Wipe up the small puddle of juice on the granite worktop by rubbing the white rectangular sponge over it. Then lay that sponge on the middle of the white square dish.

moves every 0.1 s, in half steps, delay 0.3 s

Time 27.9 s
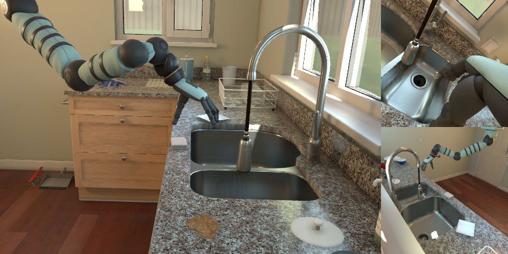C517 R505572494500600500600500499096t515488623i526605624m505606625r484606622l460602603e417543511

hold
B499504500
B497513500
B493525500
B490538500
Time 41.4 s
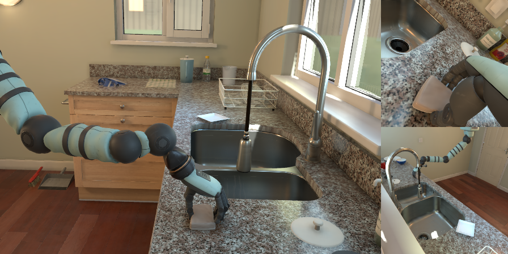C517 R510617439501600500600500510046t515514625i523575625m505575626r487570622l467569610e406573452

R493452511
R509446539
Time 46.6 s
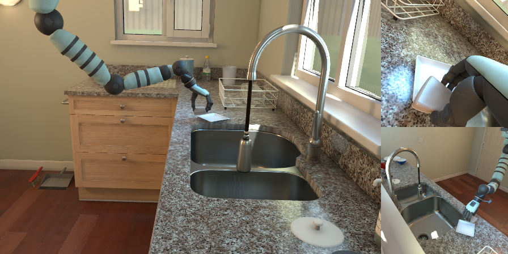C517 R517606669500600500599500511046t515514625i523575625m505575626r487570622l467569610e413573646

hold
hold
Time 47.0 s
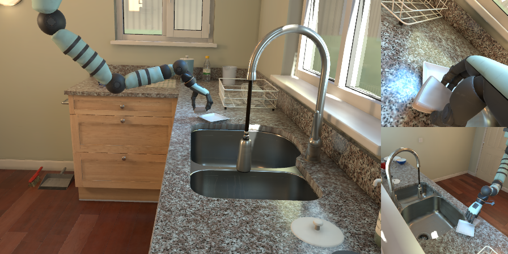C517 R517606673500600500599500511046t515514625i523575625m505575626r487570622l467569610e413573649

R511500501500488500500
R521500501500478500500
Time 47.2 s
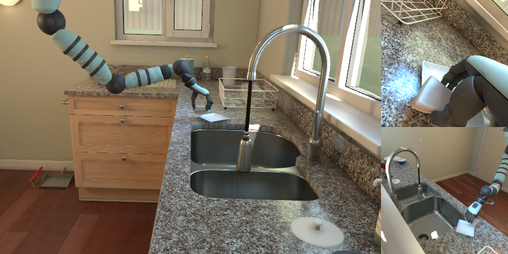C517 R517606672500600500599500511046t515514625i523575625m505575626r487570622l467569610e413573649

R533500496500474500500
R542502502500470500500
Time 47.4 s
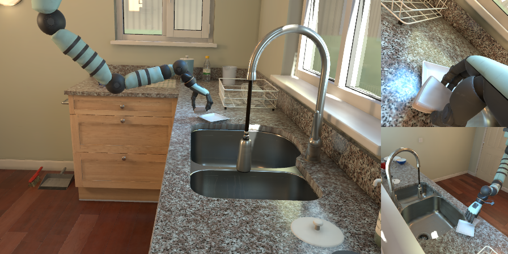C517 R517606673500600500599500512046t515514625i523575625m505575626r487570622l467569610e413573649

R548504502503468500500
R548506502503468500500
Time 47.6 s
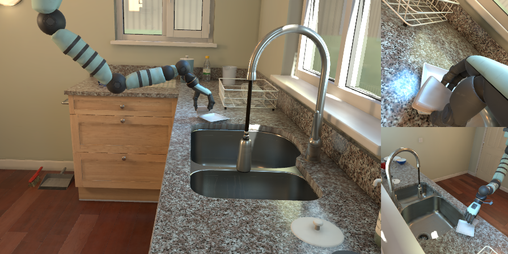C517 R520606672500600499598500522046t515514625i523575625m505575626r487570622l467569610e415572646

R540516501502468499500
R527528501502468499500
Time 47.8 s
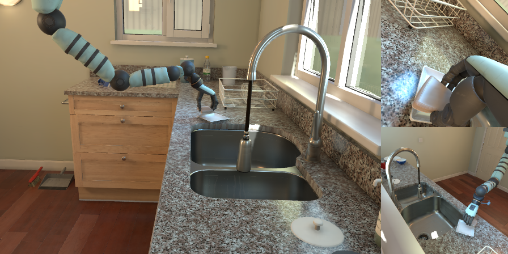C517 R525606673500600499594500533046t515514625i523575625m505575626r487570622l467569610e420568642

R513534500501476502500
R504528499
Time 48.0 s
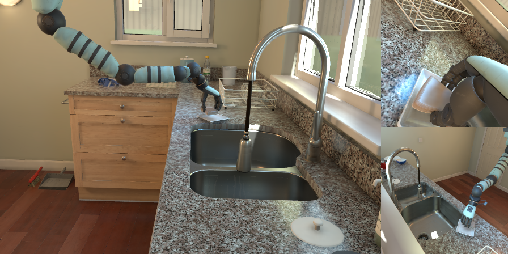C517 R531608673500600499588500547046t515514625i523575625m505575626r487570622l467569610e430557638

R500520500
R499518498
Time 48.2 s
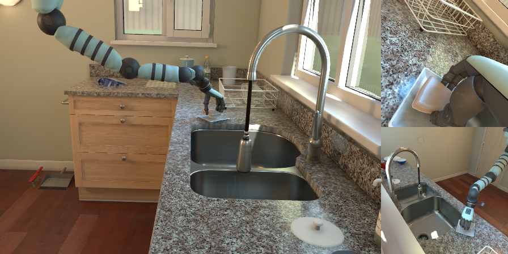C517 R533612673500600500583500556046t515514625i523575625m505575626r487570622l467569610e434550637

R503508500
hold
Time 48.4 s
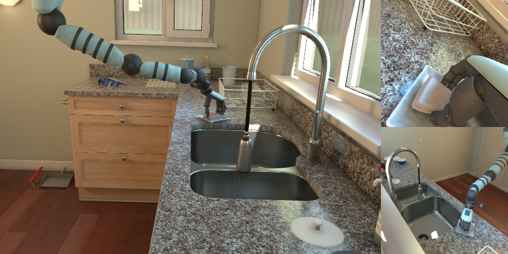C517 R533614673499600500583501556046t515514625i523575625m505575626r487570622l467569610e435549637

hold
hold
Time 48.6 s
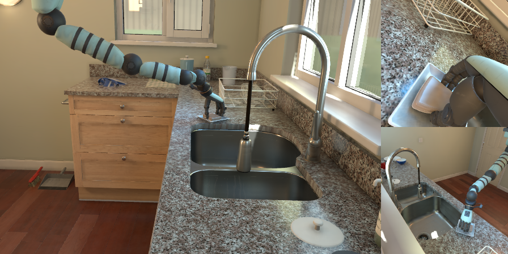C517 R533615673500600500583500556046t515514625i523575625m505575626r487570622l467569610e435548637

Rt500502500i500501500m500501500r500501500l500502500
Rt500497500i501507500m500507500r499509500l499507501
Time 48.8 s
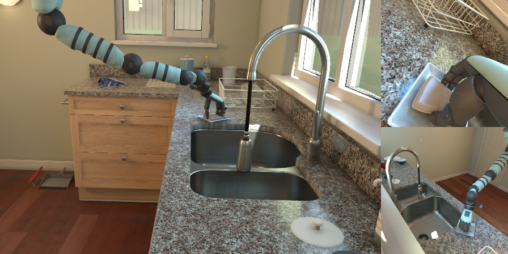C517 R533615673500600500583500556046t515514625i523575625m505575626r487570622l467569610e435548637

Rt500492500i501513500m500513500r499514500l497515501
Rt500492500i501512500m500513500r499514500l497516500
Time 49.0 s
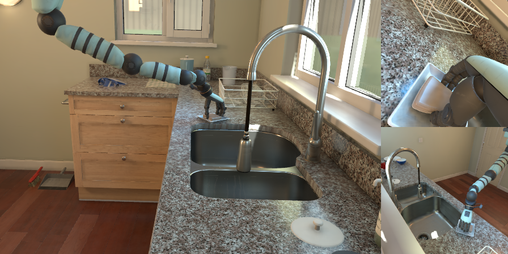C517 R533616673500600500583500556046t515514625i523575625m505575626r487571622l467570610e435548637

Rt499493500i501508500r499514499
Rt500497500r499507499l499506498
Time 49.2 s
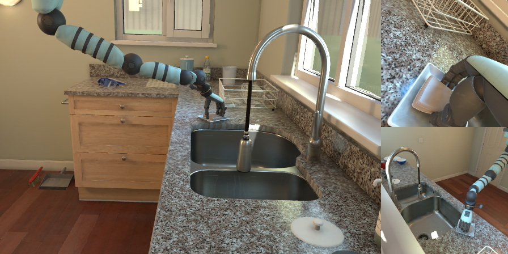C517 R533616673500600500583500556053t515511625i523579626m505579626r487576622l466574610e435548637

Rl499504499
Rr500499500
